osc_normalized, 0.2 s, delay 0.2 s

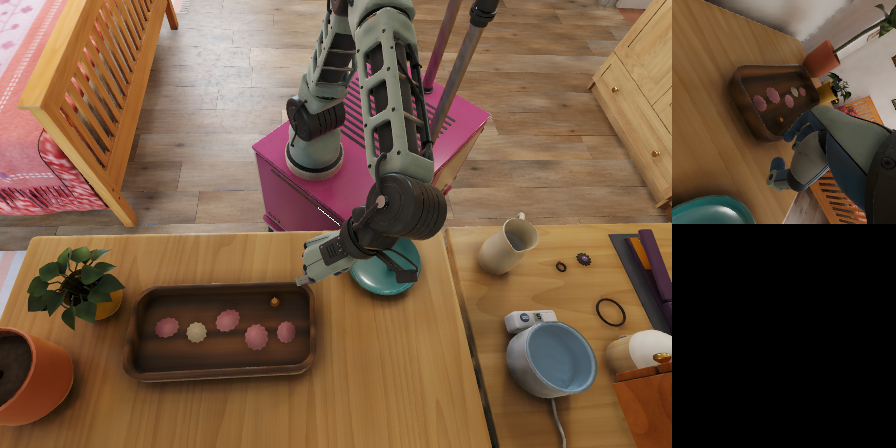R 675 329 69, -11 -13 -98, 89 -45 -4, 15, tips 14 20 91, 14 59 92, 5 36 62, -8 34 55, -18 33 50. Camera 872 475 662, -42 -29 -86, -66 75 7

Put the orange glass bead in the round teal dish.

[0.153, -0.090, -0.023, -0.123, 0.048, -0.059, 0.62, 0.000, 0.000, 0.000, 0.000, 0.000, 0.000, 0.000, 0.000, 0.000, 0.000, 0.000, 0.000, 0.000, 0.000, 0.000]
